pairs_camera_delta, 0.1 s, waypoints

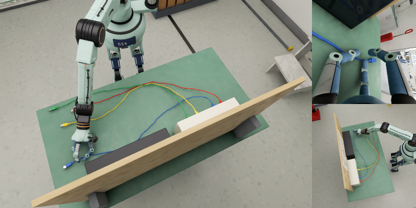R -373 268 960, -11 99 5, -87 -7 -50, 23, tips 0 -20 146, 18 10 146, -15 11 146. Base. Camera 1018, 4 -42 -91

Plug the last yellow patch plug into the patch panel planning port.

position x=-10 y=-16 z=+10 rotation rx=+0.3 ry=+0.0 rz=+0.2 grip=+5 thumb thumb_x=+0 thumb_y=-2 thumb_z=+1 index index_x=+0 index_y=+0 index_z=+0 middle middle_x=-8 middle_y=-2 middle_z=+2 | base forward=+0 left=+0 turn_left=+0.0
